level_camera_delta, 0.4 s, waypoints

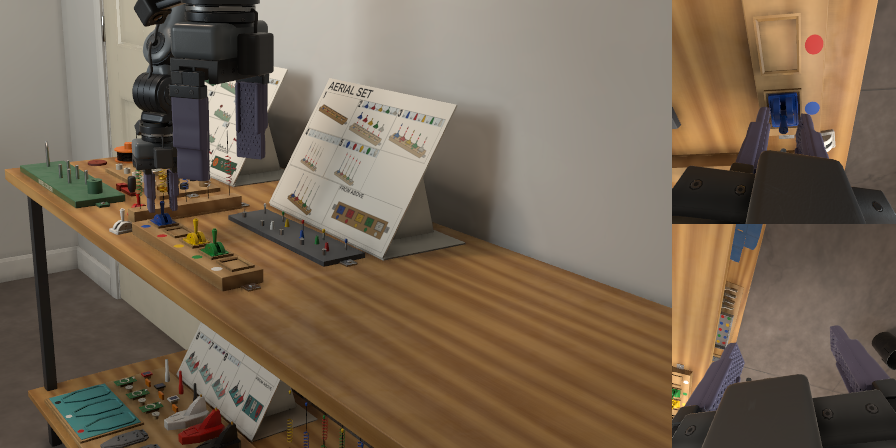R -103 168 784, 0 100 0, -40 0 -92, 94. L -318 425 1536, 0 100 0, -93 0 -36, 30. Base. Camera 1268, 1 29 96, 100 -2 0

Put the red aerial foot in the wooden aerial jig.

R500500500 L413417530499490500501 B500500500
